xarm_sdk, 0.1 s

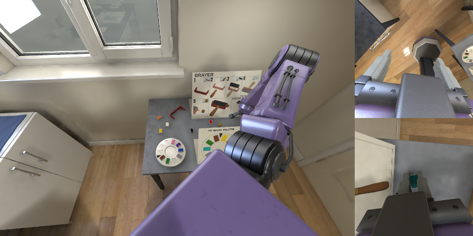R 171 -717 23, -16 -37 -91, -92 39 0, 18. L 468 310 437, 0 0 -100, 0 -100 0, 94. Base. Head -42 54. Camera 105 -49 736, 44 -39 -81, -67 -74 0
right.set_servo_cartesian([171.0, -716.5, 23.1, 179.9, -24.0, -113.1])
right.set_gripper_position(164)
left.set_servo_cartesian([468.0, 310.0, 437.0, -180.0, 0.0, 0.0])
left.set_gripper_position(850)
base.move(0.0, 0.0, 0.0)
head.move(-41.9, 54.0)

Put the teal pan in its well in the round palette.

right.set_servo_cartesian([171.1, -716.6, 25.9, 179.9, -24.0, -113.1])
right.set_gripper_position(129)
left.set_servo_cartesian([468.0, 310.3, 436.9, -180.0, 0.0, 0.0])
head.move(-41.8, 54.0)
